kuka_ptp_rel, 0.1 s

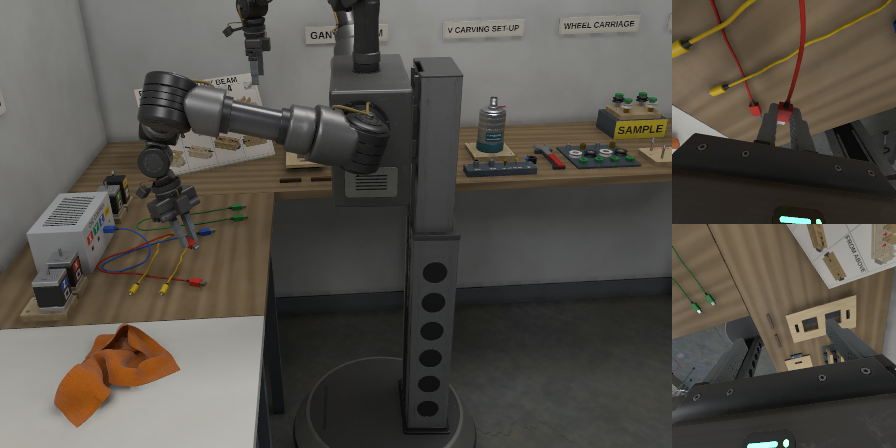R joints -6 134 15 117 -72 41 132, 372 -469 1164, 0 0 -100, 0 -100 0, 110. L joints 109 11 -123 96 -66 29 132, 483 140 921, -25 7 -97, -62 -78 10, 18. Torso joints 713. Base. Camera 88 1452 1628, 3 -89 -45, -100 -2 -3

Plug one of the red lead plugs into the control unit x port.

R: PTP_REL {A1 0.05, A2 -0.03, A3 -0.02, A4 0.03, A5 -0.02, A6 -0.01, A7 -0.01}
L: PTP_REL {A1 0.56, A2 -0.45, A3 -0.86, A4 -0.36, A5 1.24, A6 -1.33, A7 -7.64}
L: GRIP(0.0)
